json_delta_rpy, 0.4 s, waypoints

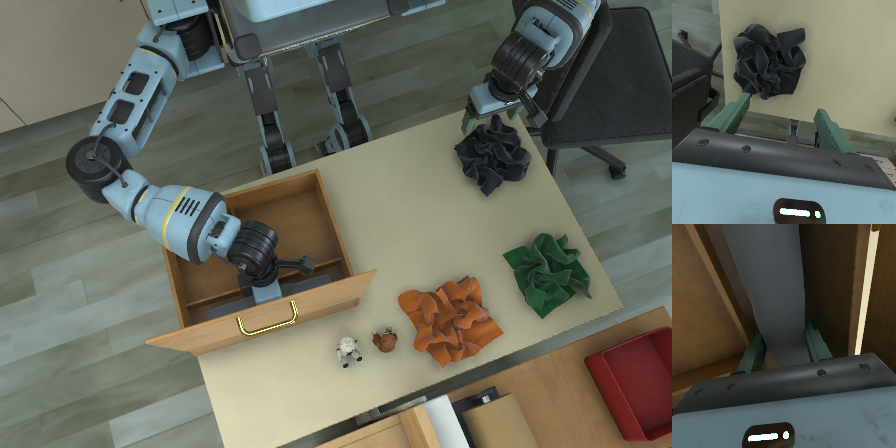R 619 -261 841, 25 -1 -97, 97 -5 25, 48. L 447 264 958, 0 1 -100, 0 -100 -1, 90. Base. Camera 902 -242 2017, -31 13 -94, 35 94 1

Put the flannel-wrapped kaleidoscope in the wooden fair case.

{"right": {"position": {"x": 0.4, "y": -0.3, "z": -2.5}, "rotation": {"roll": 0.1, "pitch": -0.1, "yaw": 0.0}, "grip": 0.37}, "left": {"position": {"x": 0.0, "y": 0.1, "z": 0.3}}, "base": {"forward": 0.1, "left": 0.0, "turn_left": 0.0}}
